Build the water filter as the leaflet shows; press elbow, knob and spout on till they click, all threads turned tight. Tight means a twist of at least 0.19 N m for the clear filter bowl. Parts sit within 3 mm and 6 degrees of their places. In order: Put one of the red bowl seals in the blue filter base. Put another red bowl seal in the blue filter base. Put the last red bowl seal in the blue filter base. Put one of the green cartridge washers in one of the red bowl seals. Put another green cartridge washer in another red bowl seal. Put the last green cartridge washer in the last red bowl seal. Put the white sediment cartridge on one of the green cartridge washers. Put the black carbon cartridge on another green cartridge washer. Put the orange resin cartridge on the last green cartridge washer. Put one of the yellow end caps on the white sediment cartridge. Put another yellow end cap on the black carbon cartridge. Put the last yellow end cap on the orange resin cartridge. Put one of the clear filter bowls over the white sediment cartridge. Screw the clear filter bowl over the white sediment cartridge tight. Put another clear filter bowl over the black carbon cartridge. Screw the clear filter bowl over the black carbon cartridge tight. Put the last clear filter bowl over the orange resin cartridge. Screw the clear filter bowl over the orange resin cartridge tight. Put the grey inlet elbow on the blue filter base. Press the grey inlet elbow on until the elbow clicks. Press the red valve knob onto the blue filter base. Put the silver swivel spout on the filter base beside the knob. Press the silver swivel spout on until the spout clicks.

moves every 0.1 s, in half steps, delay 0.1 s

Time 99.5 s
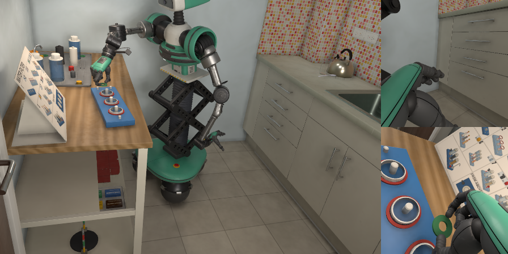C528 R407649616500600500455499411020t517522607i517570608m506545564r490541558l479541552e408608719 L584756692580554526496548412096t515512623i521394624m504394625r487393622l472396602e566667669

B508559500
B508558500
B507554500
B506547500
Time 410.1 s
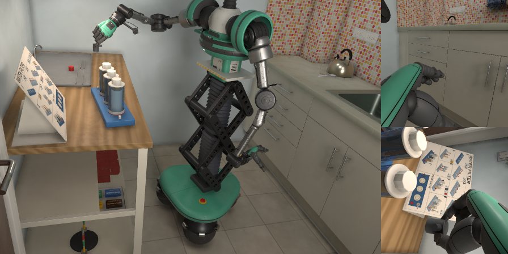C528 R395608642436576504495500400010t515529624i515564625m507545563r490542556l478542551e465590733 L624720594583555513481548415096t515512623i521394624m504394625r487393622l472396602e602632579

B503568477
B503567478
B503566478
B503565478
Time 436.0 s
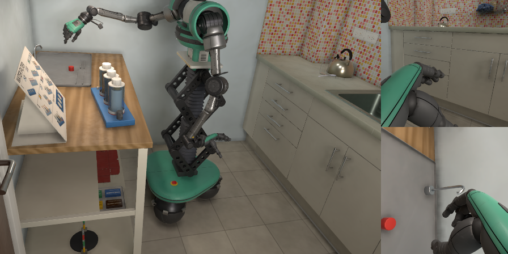C528 R336630721456587522457500410028t515517624i515577626m506543574r490540566l479539560e439597771 L573720615583555492461548422096t515512623i521394624m504394625r487393622l472396602e547632609

R504618500
R503596501
R503572501
R500536500
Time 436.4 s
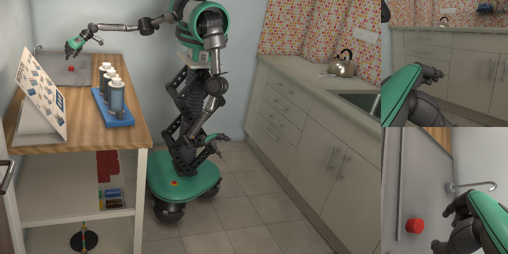C528 R337651721456587522457500410028t515517624i515577626m506543574r490540566l479539560e442604768 L573720615583555492461548422096t515512623i521394624m504394625r487393622l472396602e547632609

hold
hold
hold
hold
R500512500501500502500
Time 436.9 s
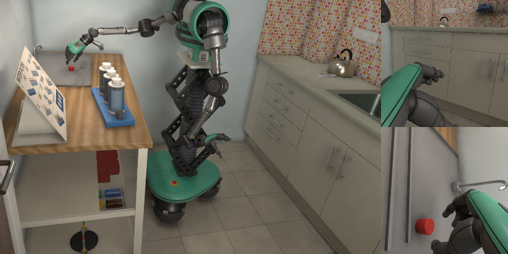C528 R337658721455587522457500410028t515517624i515577626m506543574r490540566l479539560e442605766 L573720615583555492461548422096t515512623i521394624m504394625r487393622l472396602e547632609

R500526500t500502500i500497500
R500540500t500505500i500494500
R500540500
R500530500t500504500i500494500
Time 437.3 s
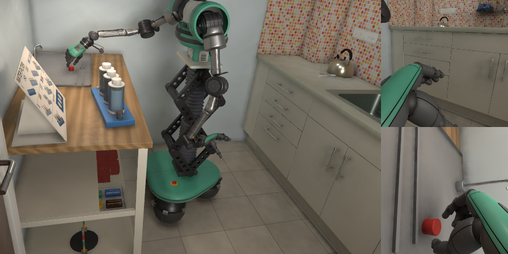C528 R337663721455586522457500410023t515520624i515573626m506543574r490540566l479539560e443606765 L573720615583555492461548422096t515512623i521394624m504394625r487393622l472396602e547632609

Rt500504500i500494500
Ri500494500
Rt500504500i500494500
Rt500501500i500498499
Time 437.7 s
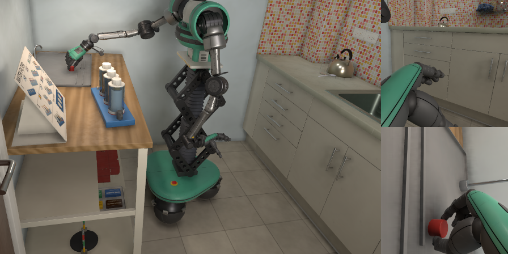C528 R337666721455586522457500410017t515523624i515568626m506543574r490540566l479539560e443607763 L573720615583555492461548422096t515512623i521394624m504394625r487393622l472396602e547632609

Rt501516496i502483495m500500498r500500498l500501499
Rt503532488i505468486m500500497r500500497l500500497
Rt505543480i508459478m500500497
Rm500500497r500500497l501500497
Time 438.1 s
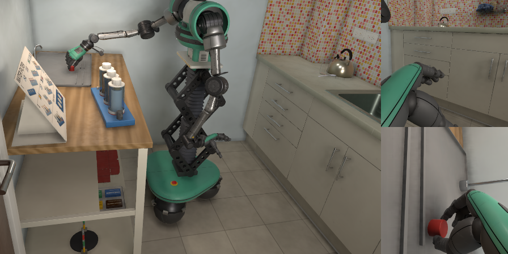C528 R337666721455586522457500410014t515525624i516565625m506543573r490540565l479539559e443607763 L573720615583555492461548422096t515512623i521394624m504394625r487393622l472396602e547632609

Ri507459477m500500497r500500497l501501497
Rt506541481m500500497
R505490497500498500500m500500497r500500497l500500498
R509470492500494500500m500500497l500500498
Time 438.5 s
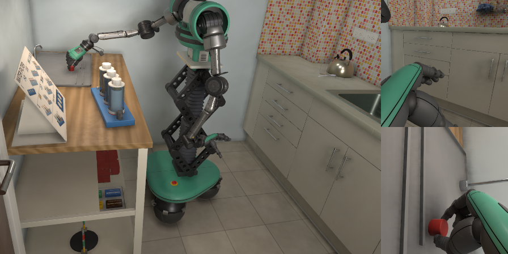C528 R337666721455586522457500410013t514527624i515566625m506544569r490540561l479540555e443607763 L573720615583555492461548422096t515512623i521394624m504394625r487393622l472396602e547632609

R525452479500486500500m500500497r500501497l500500498
R548444459500474500500
R569444443500464500500m500500497r500501498l500501498
R574442435500460500500e510488538
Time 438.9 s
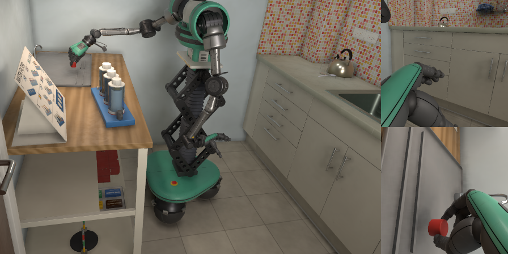C528 R343657715452586516469500405013t514527624i515566625m506544565r490541558l479540553e444607769 L573720615583555492461548422096t515512623i521394624m504394625r487393622l472396602e547632609

R574446435499458498500m500501498r499501499
R573450434499458498500
R575458433499458498500
R575466433499460498500r500501499l500501499
